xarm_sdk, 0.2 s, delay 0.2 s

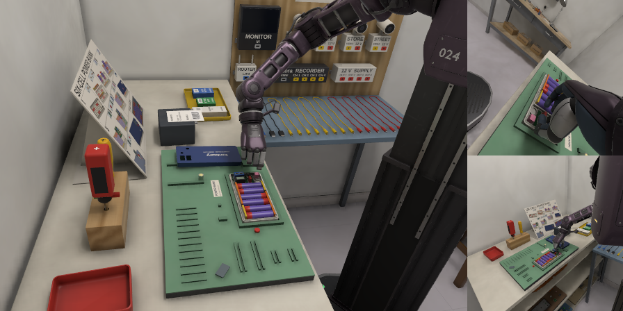R 253 -346 64, 1 6 -100, 62 78 5, 7, tips 14 25 91, 15 53 92, 6 36 61, -8 35 54, -18 33 49. Base. Camera 871 126 603, -62 -56 -55, -70 71 7
arm.set_servo_cartesian([252.7, -345.9, 63.6, 177.1, -1.9, 141.5])
arm.set_gripper_position(78)
arm.move_thumb(14.3, 24.8, 90.9)
arm.move_index(14.9, 53.2, 91.6)
arm.move_middle(5.5, 36.5, 61.5)
arm.move_ring(-8.5, 34.7, 53.5)
arm.move_little(-17.7, 32.7, 48.5)
base.move(0.0, 0.0, 0.0)

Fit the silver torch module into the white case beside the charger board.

arm.set_servo_cartesian([252.5, -345.4, 63.7, 177.0, -2.0, 141.5])
arm.set_gripper_position(208)
arm.move_thumb(14.3, 12.9, 101.0)
arm.move_index(12.8, 68.4, 102.8)
arm.move_middle(5.5, 36.7, 62.0)
arm.move_ring(-8.4, 34.2, 55.0)
arm.move_little(-17.7, 32.9, 50.1)
base.move(0.0, -0.1, 0.0)
